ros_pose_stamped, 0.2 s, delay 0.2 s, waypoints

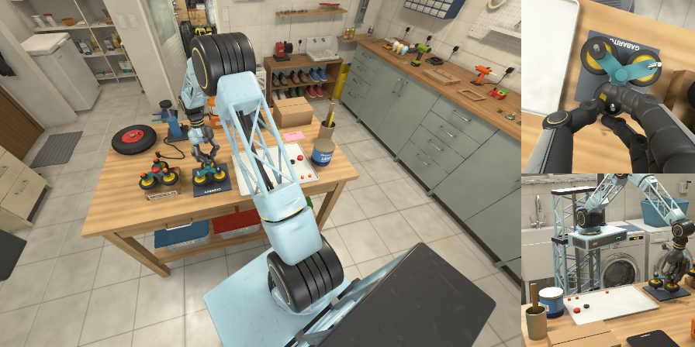R 752 -27 987, -22 3 -97, 14 99 0, 23, tips 0 -17 174, 30 -2 173, 0 29 179, -30 -1 174. Camera 4 159 1711, 54 -36 -76, -56 -83 0
pose: {position: {x: 0.7522, y: -0.0268, z: 0.9869}, orientation: {x: -0.069, y: -0.991, z: -0.009, w: 0.113}}
gripper: {position: 0.0233}
thumb: {thumb_x: 0.0000, thumb_y: -0.0171, thumb_z: 0.1742}
index: {index_x: 0.0303, index_y: -0.0019, index_z: 0.1734}
middle: {middle_x: 0.0000, middle_y: 0.0295, middle_z: 0.1789}
ring: {ring_x: -0.0303, ring_y: -0.0014, ring_z: 0.1739}

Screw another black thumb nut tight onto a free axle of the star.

pose: {position: {x: 0.7510, y: -0.0266, z: 0.9868}, orientation: {x: -0.192, y: -0.975, z: -0.023, w: 0.111}}
gripper: {position: 0.0091}
thumb: {thumb_x: 0.0000, thumb_y: -0.0025, thumb_z: 0.1680}
index: {index_x: 0.0303, index_y: -0.0023, index_z: 0.1732}
middle: {middle_x: 0.0000, middle_y: 0.0086, middle_z: 0.1729}
ring: {ring_x: -0.0303, ring_y: -0.0024, ring_z: 0.1739}
